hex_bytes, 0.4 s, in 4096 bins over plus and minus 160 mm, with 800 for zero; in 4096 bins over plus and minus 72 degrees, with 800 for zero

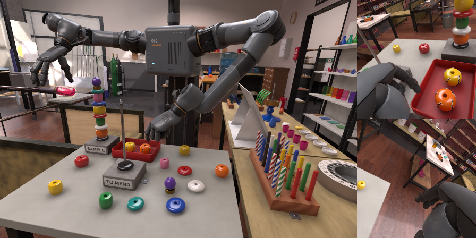R -472 93 729, 0 100 0, -43 0 -90, 96, tips 17 -13 122, 29 106 123, 6 107 125, -18 107 121. L -76 305 690, -17 93 33, 81 -6 58, 37, tips 17 -10 123, 27 -82 125, 6 -43 74, -13 -40 65. Camera 401, 1 31 95, 100 -3 0

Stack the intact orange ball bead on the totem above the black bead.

8008008008008008000008008008008008008008008008008008008004569C272F6E6815A759EC800800800800800800800800800800800800
